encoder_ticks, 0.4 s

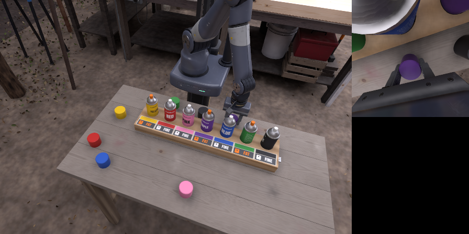R joints -51 43 110 0 28 51, 282 275 22, 0 0 -100, 1 -100 0, 48. Torso joints 554. Base. Camera 1019 262 820, -62 -23 -75, -37 93 2
1467,2533,3298,2048,2362,2625,48,554,0,0,2048

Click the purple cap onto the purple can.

1473,2434,3297,2047,2463,2620,45,554,0,0,2048
